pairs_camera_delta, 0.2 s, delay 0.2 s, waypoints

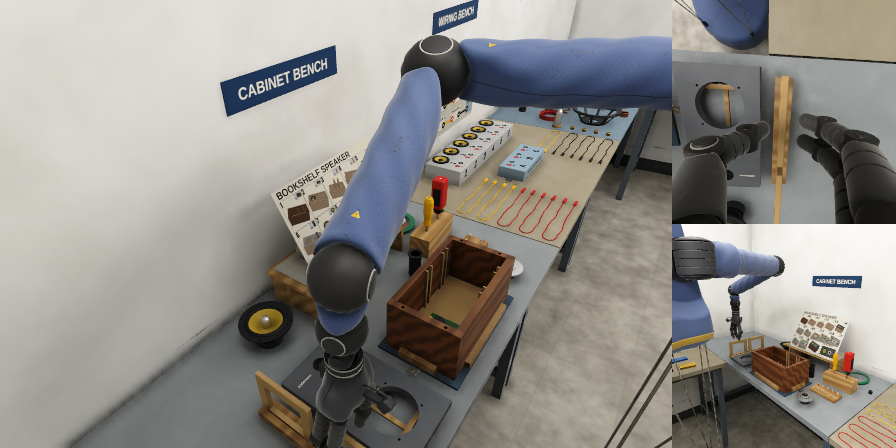R 24 365 745, 6 83 55, -62 46 -63, 36, tips 0 -30 176, 15 28 178, -15 28 178. Base. Camera 890, -6 -83 -56

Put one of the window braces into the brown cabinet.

position x=-1 y=+12 z=+13 rotation rx=+0.1 ry=+0.0 rz=+0.0 grip=+1 thumb thumb_x=+0 thumb_y=+0 thumb_z=+0 index index_x=+0 index_y=+1 index_z=+0 middle middle_x=+0 middle_y=+0 middle_z=+0 | base forward=+0 left=+0 turn_left=+0.0
